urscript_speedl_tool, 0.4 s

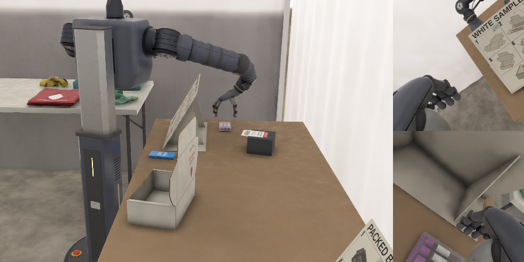R 153 659 2162, -3 100 0, -100 -3 5, 79, tips 15 0 125, 21 94 125, 4 94 125, -12 94 122, -28 95 107. L -259 399 2365, 0 100 0, -100 0 4, 71, tips 15 -4 125, 21 -90 125, 4 -90 126, -12 -90 122, -28 -92 108. Base. Camera 1516, 0 33 94, 100 -1 0

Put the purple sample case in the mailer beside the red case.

speedl(in_tool([0.000, -0.002, 0.025, 0.00, 0.00, 0.00]), a=5) # right
rq_move(46) # right
set_thumb([0.000, 0.000, 0.000]) # right
set_index([0.000, 0.000, 0.000]) # right
set_middle([0.000, 0.000, 0.000]) # right
set_ring([0.000, 0.000, 0.000]) # right
set_little([0.000, 0.000, 0.000]) # right
speedl(in_tool([0.000, 0.000, 0.000, 0.00, 0.00, 0.00]), a=5) # left
rq_move(65) # left
set_thumb([0.000, 0.000, 0.000]) # left
set_index([0.000, 0.000, 0.000]) # left
set_middle([0.000, 0.000, 0.000]) # left
set_ring([0.000, 0.000, 0.000]) # left
set_little([0.000, 0.000, 0.000]) # left
set_base([0.000, 0.000, 0.000])
